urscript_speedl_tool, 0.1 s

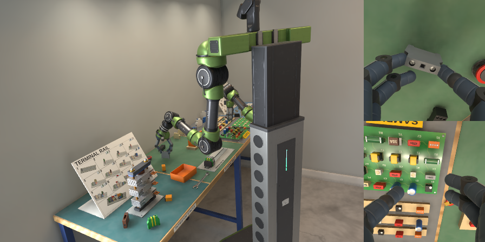R 303 620 1890, 0 100 -1, -36 -1 -93, 52, tips 0 -35 146, 12 34 147, -12 34 147. L -183 710 1602, 0 100 0, -100 0 4, 31, tips 0 24 145, 12 -29 147, -12 -18 144. Base. Camera 779, -3 31 95, 99 10 0

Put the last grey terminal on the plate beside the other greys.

speedl(in_tool([0.000, 0.000, 0.000, 0.00, 0.00, 0.00]), a=5) # right
rq_move(150) # right
set_thumb([0.000, 0.000, 0.000]) # right
set_index([0.000, 0.000, 0.000]) # right
set_middle([0.000, 0.000, 0.000]) # right
speedl(in_tool([0.000, 0.000, 0.000, 0.00, 0.00, 0.00]), a=5) # left
rq_move(219) # left
set_thumb([0.000, 0.000, 0.000]) # left
set_index([0.000, 0.000, 0.000]) # left
set_middle([0.000, 0.000, 0.000]) # left
set_base([0.000, 0.000, 0.00])
